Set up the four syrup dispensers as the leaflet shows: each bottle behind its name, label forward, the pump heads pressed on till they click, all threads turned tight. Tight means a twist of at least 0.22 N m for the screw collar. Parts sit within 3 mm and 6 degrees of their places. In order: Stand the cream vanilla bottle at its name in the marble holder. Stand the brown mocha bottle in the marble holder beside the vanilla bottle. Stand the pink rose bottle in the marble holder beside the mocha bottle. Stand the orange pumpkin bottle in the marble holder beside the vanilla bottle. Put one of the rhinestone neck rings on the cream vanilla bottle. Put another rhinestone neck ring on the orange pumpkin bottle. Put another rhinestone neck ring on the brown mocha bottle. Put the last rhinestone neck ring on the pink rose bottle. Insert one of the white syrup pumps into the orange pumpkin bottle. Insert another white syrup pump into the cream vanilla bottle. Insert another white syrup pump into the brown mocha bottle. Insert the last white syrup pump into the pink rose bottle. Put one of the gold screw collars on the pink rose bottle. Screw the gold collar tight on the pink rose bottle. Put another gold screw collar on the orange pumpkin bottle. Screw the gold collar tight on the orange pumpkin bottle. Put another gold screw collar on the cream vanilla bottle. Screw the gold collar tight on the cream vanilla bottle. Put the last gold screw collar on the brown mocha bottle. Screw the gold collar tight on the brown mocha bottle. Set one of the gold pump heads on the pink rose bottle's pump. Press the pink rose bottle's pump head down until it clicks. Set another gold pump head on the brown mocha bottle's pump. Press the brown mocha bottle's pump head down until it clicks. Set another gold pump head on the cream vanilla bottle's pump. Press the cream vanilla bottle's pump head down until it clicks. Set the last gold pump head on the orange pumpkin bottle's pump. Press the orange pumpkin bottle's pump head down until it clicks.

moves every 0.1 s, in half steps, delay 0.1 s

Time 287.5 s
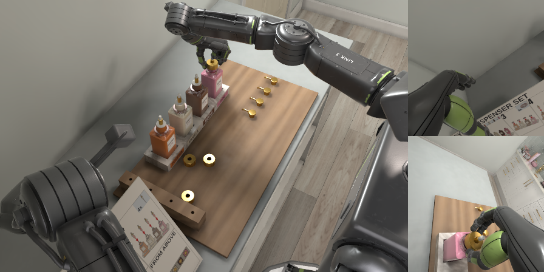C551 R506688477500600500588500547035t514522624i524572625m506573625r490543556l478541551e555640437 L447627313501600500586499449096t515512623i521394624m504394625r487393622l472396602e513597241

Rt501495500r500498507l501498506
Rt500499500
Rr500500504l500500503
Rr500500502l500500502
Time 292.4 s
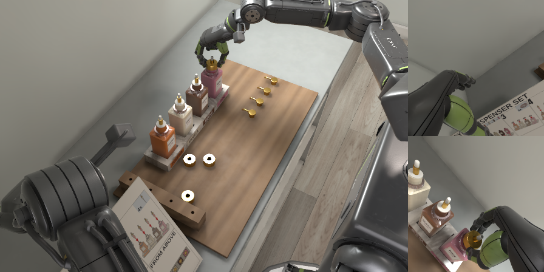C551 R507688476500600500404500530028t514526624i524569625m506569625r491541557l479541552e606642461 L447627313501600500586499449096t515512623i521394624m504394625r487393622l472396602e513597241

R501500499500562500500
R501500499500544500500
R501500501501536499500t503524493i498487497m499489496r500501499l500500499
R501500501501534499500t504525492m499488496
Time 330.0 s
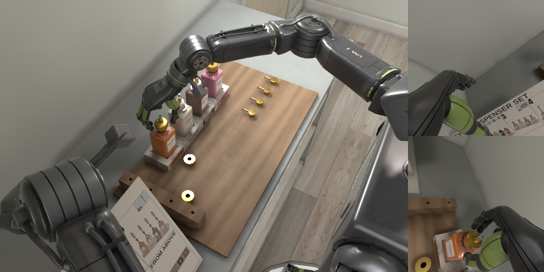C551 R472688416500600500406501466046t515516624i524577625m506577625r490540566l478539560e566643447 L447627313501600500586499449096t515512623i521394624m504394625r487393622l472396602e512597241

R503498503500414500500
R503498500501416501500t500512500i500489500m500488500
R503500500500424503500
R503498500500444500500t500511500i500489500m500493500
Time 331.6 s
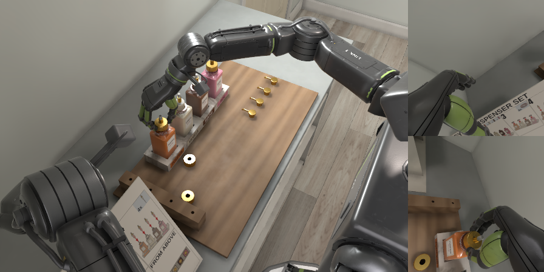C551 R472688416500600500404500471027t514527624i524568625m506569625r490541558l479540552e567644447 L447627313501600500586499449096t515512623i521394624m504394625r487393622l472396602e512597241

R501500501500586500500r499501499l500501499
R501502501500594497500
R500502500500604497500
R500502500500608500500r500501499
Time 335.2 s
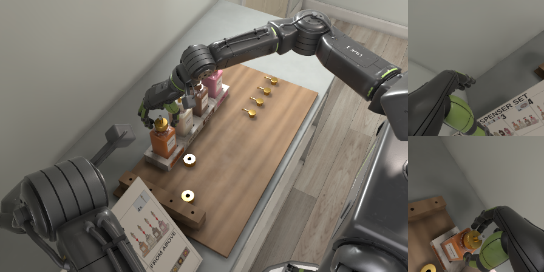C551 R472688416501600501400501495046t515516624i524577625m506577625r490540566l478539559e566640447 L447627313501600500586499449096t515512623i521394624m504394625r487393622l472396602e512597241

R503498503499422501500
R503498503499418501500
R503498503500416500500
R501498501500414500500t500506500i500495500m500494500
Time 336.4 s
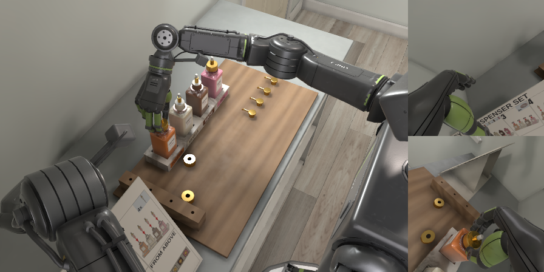C551 R472688417500600500462500408028t516527623i524569625m506569625r490540563l479539557e551647432 L447627313501600500586499449096t515512623i521394624m504394625r487393622l472396602e512597241

R503498500500574500500m500485495r500500497l500500498e554500557
R506498500500584500500t502526491i498486497r500500497l500500498
R506498500500586500500
R503500500500584500500r500501498l500501498
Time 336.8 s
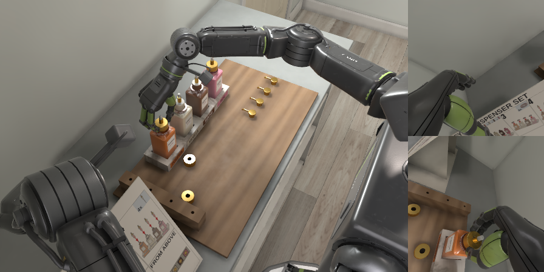C551 R472688417500600500418501443027t515526624i524568625m506568625r490540559l479539554e562647444 L447627313501600500586499449096t515512623i521394624m504394625r487393622l472396602e512597241

R501500499500580500500
R501500499500582500500
R501500501500586500500t503527491r500501499l500501499
R501502501501590499500
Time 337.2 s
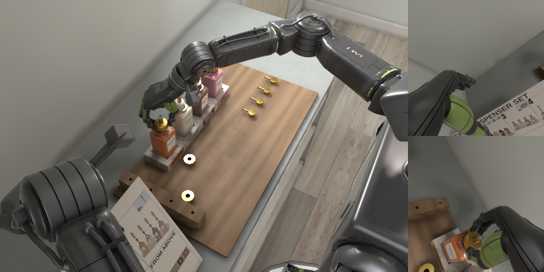C551 R472688416500600500400500502027t514526624i524568625m506568625r490541558l479540552e567641447 L447627313501600500586499449096t515512623i521394624m504394625r487393622l472396602e512597241

R501502501501598499500
R501502501501606499500r499501499l500501499
R501502501501610499500
R501502501501610499500
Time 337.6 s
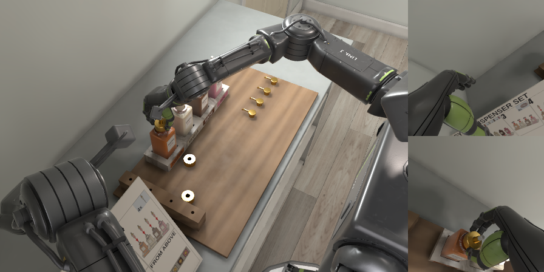C551 R471688416500600500428500570027t514526624i524568625m506568625r490542557l478541551e558638440 L447627312501600500586499449096t515512623i521394624m504394625r487393622l472396602e512597241

R501502501500608497500e430502411
R503502503500600497500
R504500501501584499500
R506502500501570499500
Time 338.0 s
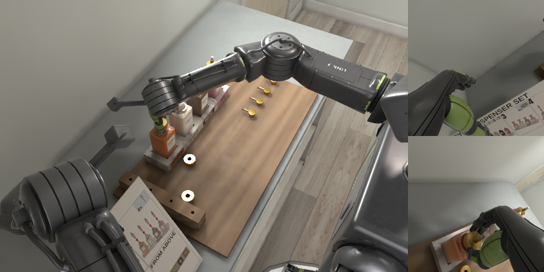C551 R471688416499600500497500600027t514526624i524568625m506568625r490542556l478542551e544639423 L447627312501600500586499449096t515512623i521394624m504394625r487393622l472396602e512597241

R506502500499560499500
R506500500499546499500t502516496i499493498m500492498
R506500500499524499500t500501500i500499500m500499500
R504500501500508500500t500498500i500502500m500502500
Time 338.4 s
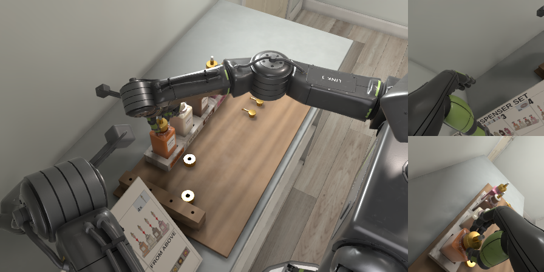C551 R471689416500600500536500593028t514525624i524568625m506569625r490542556l478542551e538641409 L447627313501600500586499449096t515512623i521394624m504394625r487393622l472396602e512597241

R504500501500502500500t500497500i500504500m500504500
Rt501492500i500509500m500508500r500499502l500499501
Rt501492500r500500504l500498504
Rt501495500i499504500r500499503l500499503
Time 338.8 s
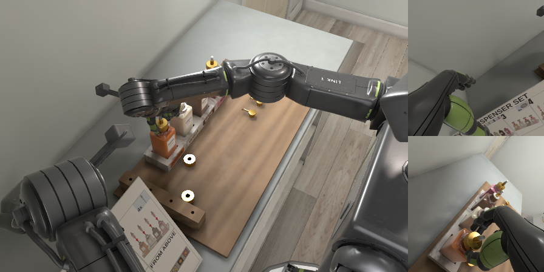C551 R471689416500600500538500593041t514519624i524575625m506575625r490541557l478541552e537641408 L447627313501600500586499449096t515512623i521394624m504394625r487393622l472396602e512597241

Rr500499506l501499505
Rt500501500
Rr500500504l500500503
R503496500500502500500r500500502l500500502
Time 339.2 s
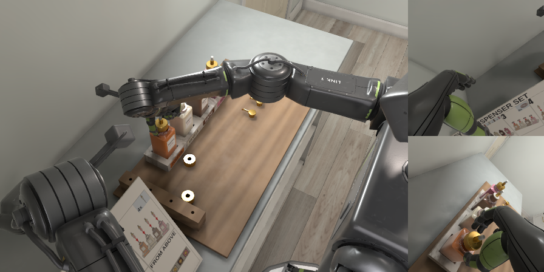C551 R471689416500600500537500593046t515516624i523577625m506577625r490540564l478539557e537641408 L447627313501600500586499449096t515512623i521394624m504394625r487393622l472396602e512597241

R503496500500490500500r500500502
R504496501500458500500l501500501
R506498503500430500500l501500501e533490578
R506498503499410501500
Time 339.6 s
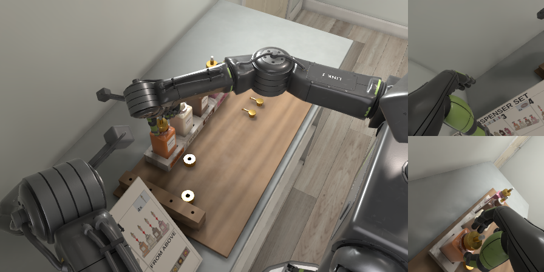C551 R471689416500600500517500599045t515517624i523577625m506577625r490540566l478540559e539641413 L447627312501600500586499449096t515512623i521394624m504394625r487393622l472396602e512597241

R504498501499402501500e555484588
R504498498499398501500
R503496497499398501500
R503496500499398501500
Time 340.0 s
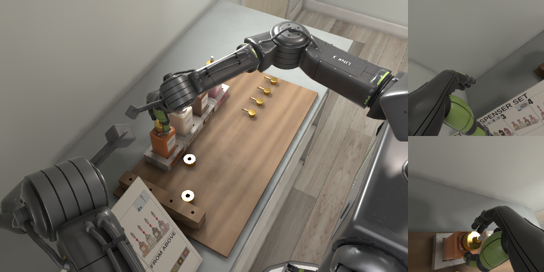C551 R471689416500600500445500583045t515517624i523577625m506577625r490540566l479539559e551638432 L447627313501600500586499449096t515512623i521394624m504394625r487393622l472396602e512597241

R503498500497398500500e561510558
R503498500497398500500
R504496501499404501500t500509500i500491500m500491500
R503496503499416501500t500512500i500489500m500488500e526516519 Le500500500
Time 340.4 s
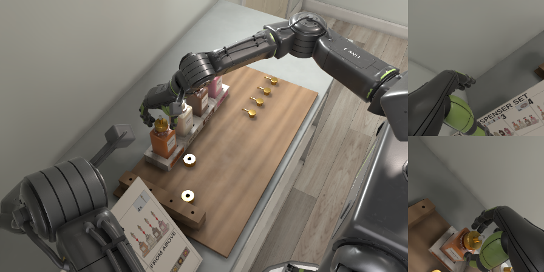C551 R472689416501600500402501521045t515517624i523577625m506577625r490540566l479539559e563640445 L447627313501600500586499449096t515512623i521394624m504394625r487393622l472396602e512597241

R500496503497438503500t500511500i500489500m500489500
R501496501497470503500t501502499i500500499m500500499
Rt501514496i499496498m500497497r500500497l500500498
R503498500500500500500t502525491i499490496m500492495
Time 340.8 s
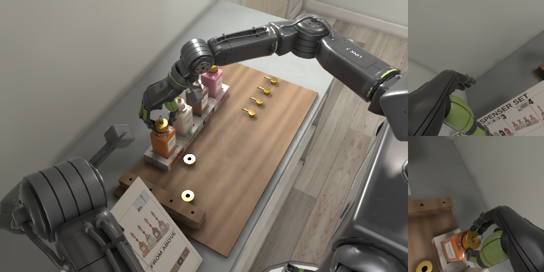C551 R472689416500600500401500484031t515524624i524570625m506569625r490540566l479539559e567643447 L447627313501600500586499449096t515512623i521394624m504394625r487393622l472396602e512597241

Rt502525492i499488497m500489496r500500497l501500497
R503496500500502500500t502526491i498484496m500486495r500500497
R503496500500506500500l501501498
R503496500500518500500r500500497l500500498
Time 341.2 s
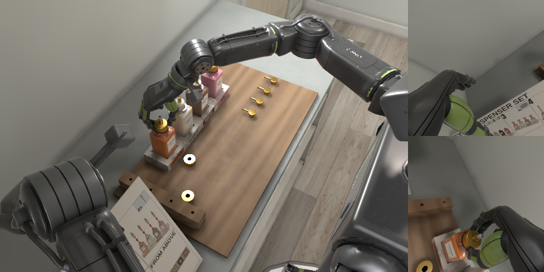C551 R472689416500600500401500485028t515527624i524570625m506569624r490540562l479540556e567643447 L447627313501600500586499449096t515512623i521394624m504394625r487393622l472396602e512597241

R503498500500534500500m499487496l500500498
R503498500500548500500t504527491r500501497l500500498
R503498500500554500500
R500498500500546500500r500501497l500501498e481484485
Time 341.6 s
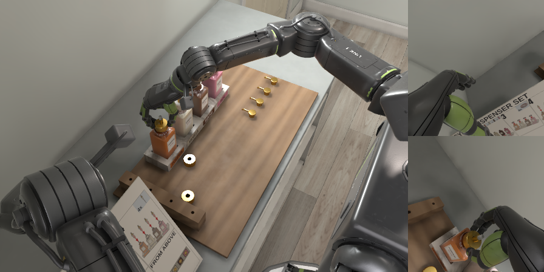C551 R472689416500600500401500514027t514526624i523569625m505568625r490541559l479540553e566641447 L447627313501600500586499449096t515512623i521394624m504394625r487393622l472396602e512597241

R500498500500536500500
R501498501500532500500
R503498500500532500500r500501499l500501499
R503498500500532500500
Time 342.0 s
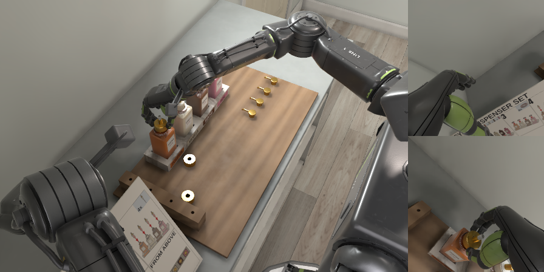C551 R471689416500600499409500541027t514526624i523569625m505568625r490541557l478541552e562639444 L447627313501600500586499449096t515512623i521394624m504394625r487393622l472396602e512597241

R503498500500532500500
R503498500501532499500
R503498500501532499500
R501498501501532501500
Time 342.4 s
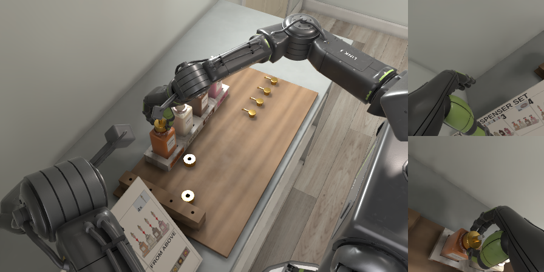C551 R471689416500600500422501562027t512526624i523569625m505569625r490542556l478542551e559638441 L447627313501600500586499449096t515512623i521394624m504394625r487393622l472396602e512597241

R501498501501528501500
R504498501500520500500t508528490r499501500
R503498500500514500500
R501498501500512500500t510528491
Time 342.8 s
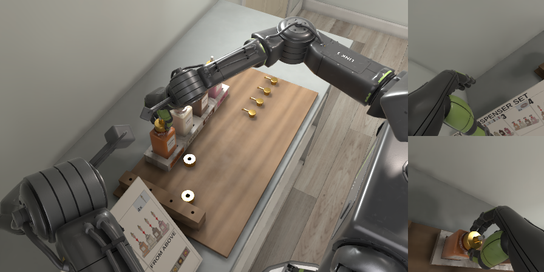C551 R471689416500600500434500575027t510526624i524568625m506569625r490543556l478542551e555638437 L447627312501600500586499449096t515512623i521394624m504394625r487393622l472396602e512597241

R504498501500496500500
Rt512528491
hold
hold
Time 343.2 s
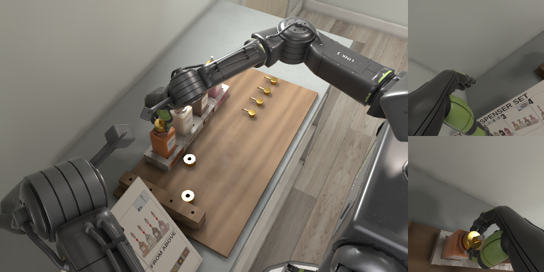C551 R471689416500600500433500574027t512526624i524568625m506569625r489543556l478542551e555639437 L447627313501600500586499449096t515512623i521394624m504394625r487393622l472396602e512597241

hold
R503498500500512500500
R503498500500522500500
R503498500500516500500t511528490
hold
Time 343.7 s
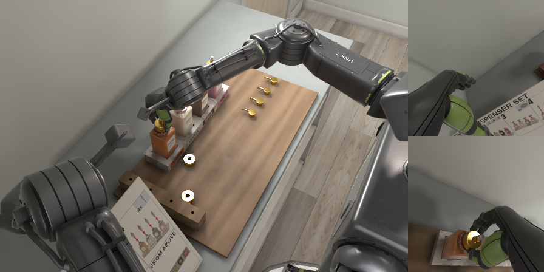C551 R471689416500600500439500579027t511526624i524568625m505569625r489543556l478542551e554639436 L447627313501600500586499449096t515512623i521394624m504394625r487393622l472396602e512597241

hold
Rt513528490
hold
R501498501
hold
R500498500
hold
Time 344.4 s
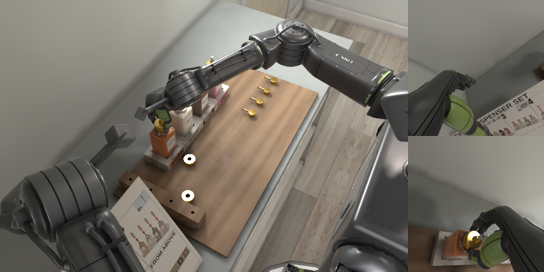C551 R471689416500600500440500580027t512526624i524568625m505569625r489543556l478542551e553639435 L447627313501600500586499449096t515512623i521394624m504394625r487393622l472396602e512597241

hold
R501498501500486500500t510522493i498489497m500490496
R501498501499472501500t504508498i499496499m500497499
R501500501499478501500t499499500i500501500m500501500
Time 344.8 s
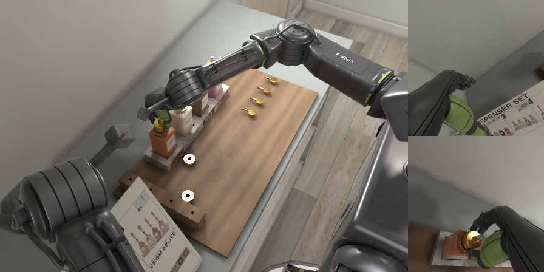C551 R471689416500600500434500575028t513526624i524568625m505568625r489543556l478542551e554639436 L447627312501600500586499449096t515512623i521394624m504394625r487393622l472396602e512597241

Rt499497500i500503500m500504500
R503498500t499496500i500505500m500506500
R503494500t501491500i500509500m501509500r500499502l500498504
R503476500t503492500i500505500m501505500r500498506l500499503
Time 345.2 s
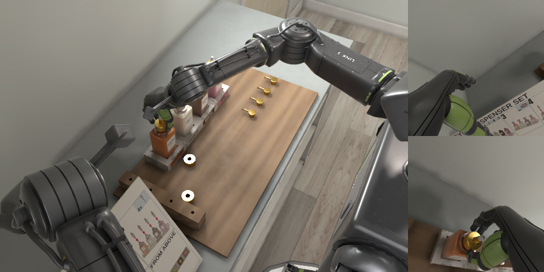C551 R471689416500600500429500571037t512521624i524573625m505573625r489543556l478542551e556639438 L447627313501600500586499449096t515512623i521394624m504394625r487393622l472396602e512597241

R504454498t502496500r500499504l501498505e498472496
R507430496500498500500l501500503
R512420484500496500500t501498500i499503500m500503500r500500502l500500503
R526448455500494500500l500500502
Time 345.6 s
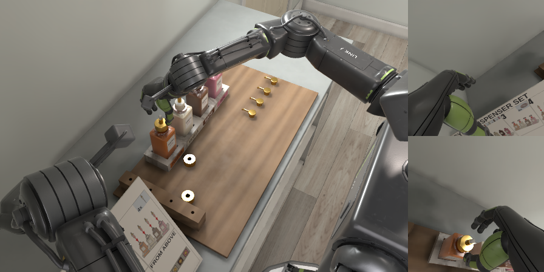C551 R471677415500600500429500570047t514515624i524577625m506577625r490541561l478540556e556634438 L447627313501600500586499449096t515512623i521394624m504394625r487393622l472396602e512597241

R538490425500492500500r500500502
R543512414500492500500r500500502l501500501e488496486
R544518415500492500500r500500502l501500501
R544522415500492500500
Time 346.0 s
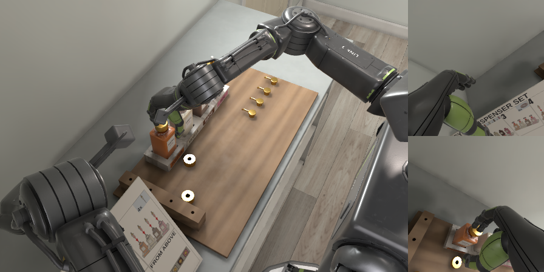C551 R479675399499600500425499566051t515513624i523580625m506580625r490541564l478540558e555631436 L447627312501600500586499449096t515512623i521394624m504394625r487393622l472396602e512597241

R542530418500492500500r500500501l500499501
R536550430500492497500r500499501
R528570447499492499500
R519584468500492500500e488542492
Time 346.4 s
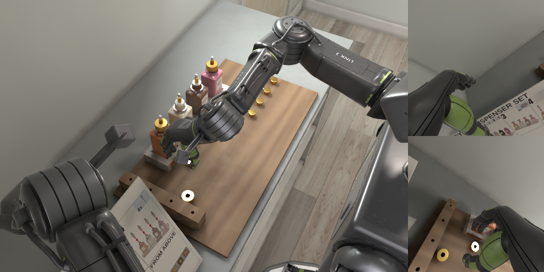C551 R487685382500600500421500561052t515513624i523580625m506580625r490541565l478539559e551634432 L447627312501600500586499449096t515512623i521394624m504394625r487393622l472396602e512597241

R510592487500492500500e494544497
R506594497500492500500e500548500
R503588500500492500500
R503566500
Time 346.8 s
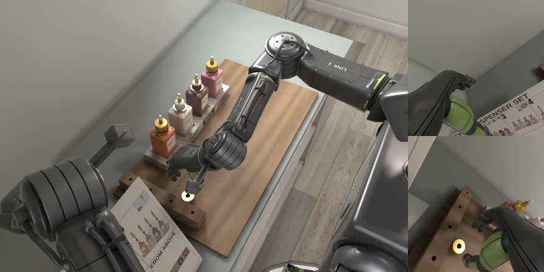C551 R489705379500600500417500556052t515513624i523580625m506580625r490540566l478539559e549644430 L447627313501600500586499449096t515512623i521394624m504394625r487393622l472396602e512597241

R503542500499498501500
R503518500499498501500
hold
R503498503
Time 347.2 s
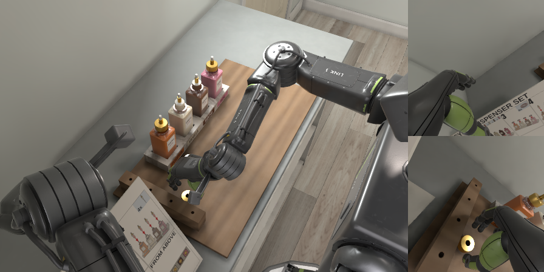C551 R488714379500600500416500554052t515513624i523580625m506580625r490540566l478539559e549651430 L447627312501600500586499449096t515512623i521394624m504394625r487393622l472396602e512597241

hold
R503500500t500501500
R503512500t500505500i500498500m500498500
R503524500t500503500i500497500m500497500
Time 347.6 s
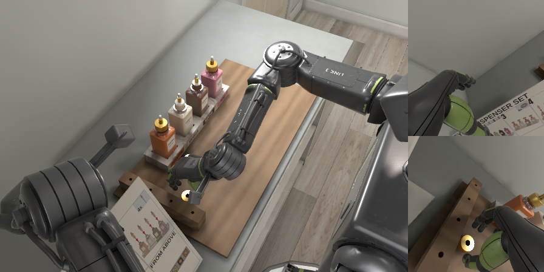C551 R488714379500600500416500554051t515514624i523580625m506580625r490540566l478539559e550651430 L447627313501600500586499449096t515512623i521394624m504394625r487393622l472396602e512597241

R504530498t500506500
R504526498t500504500i500496500m500496500
R504514501t500511500i500489500m500489500
Rt500510500i500489500m500489500
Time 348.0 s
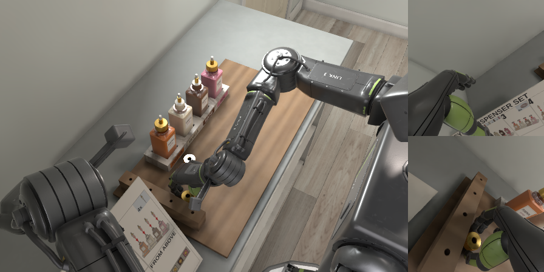C551 R489720379500600500416500554040t515520624i523575625m506576625r490540566l478539559e550655430 L447627313501600500586499449096t515512623i521394624m504394625r487393622l472396602e512597241

Rt500503500i500496500m500496500
Rt500504499m500500499
Rt501511497i499497499m500497498r500500497l501501498
Rt501516496i499494499m500494498l501501497
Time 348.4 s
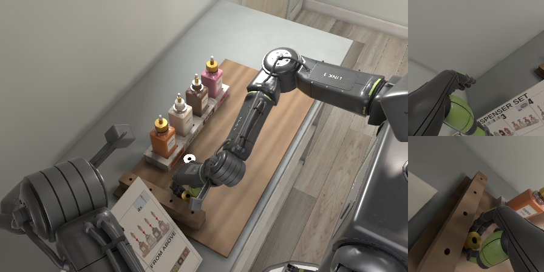C551 R489721379500600500416500554031t515524624i524570625m506570625r490540565l478539559e550655430 L447627313501600500586499449096t515512623i521394624m504394625r487393622l472396602e512597241

Ri499493498r500500497
R503494500t501515497i499491498m500491498r500500497l501501498e496492496
R503472500l501501498e496478499
R503446500t501515496r500500497l500500498
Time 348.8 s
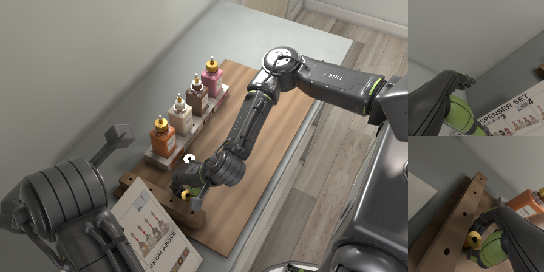C551 R489720379500600500416500554029t516526624i523570625m506570625r490540561l479540556e549654430 L447627313501600500586499449096t515512623i521394624m504394625r487393622l472396602e512597241

R502420504500498500500l500500498
R502404510500492500500r500501497l500500498
R501402525500476500500e528440535 Le497500503
R498410545499460499500r500501498l500501498
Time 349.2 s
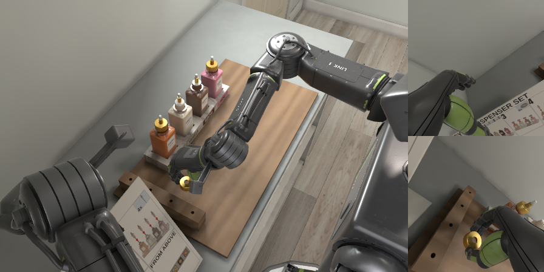C551 R489702380499600500413499550028t516526624i523569625m506569625r490541558l478540553e551646432 L447627312501600500586499449096t515512623i521394624m504394625r487393622l472396602e512597241

R495426567499442499500
R495444581499428499500e585476570
R495460581499428501500r500501499l500501499e579478556
R494468574499434501500
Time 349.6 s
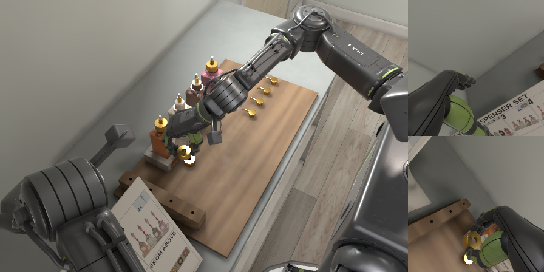C551 R487687395501600500400501506028t516526624i523569625m506569625r490541557l478541552e565636446 L447627313501600500586499449096t515512623i521394624m504394625r487393622l472396602e512597241

R492470570499436501500
R492472570499438501500
R495472569501438501500
R495470569501436501500e487532496
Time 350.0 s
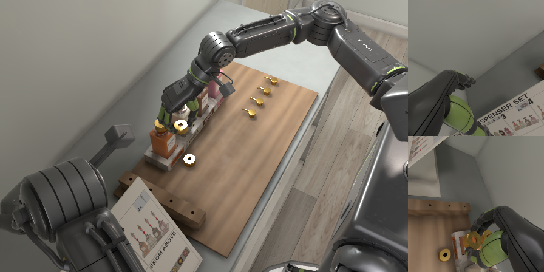C551 R485681411501600500409500459028t516526624i523569625m506569625r490542556l478542551e575637452 L447627313501600500586499449096t515512623i521394624m504394625r487393622l472396602e512597241

R495468575500432500500e468532484
R495470578500428500500e450512469
R495474567500436503500e441490463
R494476555500446503500
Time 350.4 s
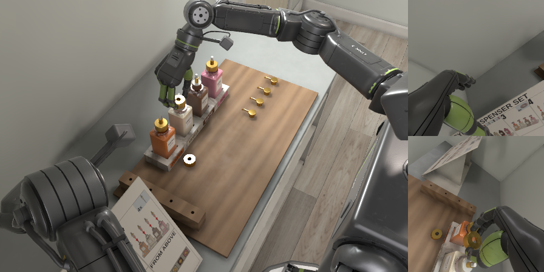C551 R484676426501600500436500424028t516526624i523569625m506569625r490542556l478542551e570642449 L447627313501600500586499449096t515512623i521394624m504394625r487393622l472396602e512597241

R497478544501456501500
R499486530503472500500
R503492517503484500500
R504496507
